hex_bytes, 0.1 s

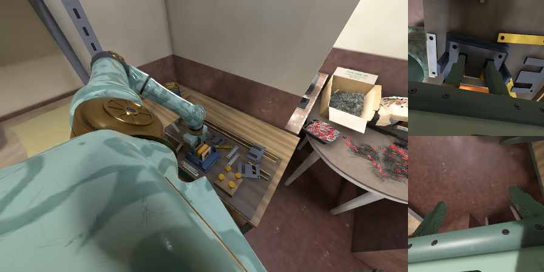R 375 462 -75, 0 100 0, -51 1 86, 110. L -36 558 428, 1 100 0, 64 -1 77, 37. Base. Head 60 48. Camera 1438, 0 74 67, 100 0 0

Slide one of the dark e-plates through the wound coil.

8008008008008008000008857FE7FE8007F27F2A8F800800800800800
